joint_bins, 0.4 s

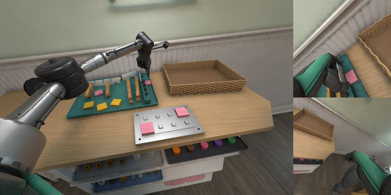R joints 92 78 -35 112 -94 102 -151, 444 -358 293, 0 0 -100, 100 0 0, 96, tips 15 -12 123, 21 106 124, 4 106 125, -13 107 122, -28 104 102. L joints 104 33 -88 58 57 -74 60, 732 289 91, 1 2 -100, -85 -52 -2, 37, tips 15 -11 124, 15 -82 126, 6 -44 74, -10 -41 66, -22 -39 60. Torso joints 192. Base. Head 23 29. Camera 167 35 390, 70 34 -63, 38 -92 -7

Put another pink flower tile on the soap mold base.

128 128 128 128 128 128 128 255 128 128 128 128 128 128 128 128 128 128 128 128 128 128 128 125 132 128 134 126 132 131 99 128 128 128 128 128 128 128 128 128 128 128 128 128 128 128 128 128 128 128 128 128
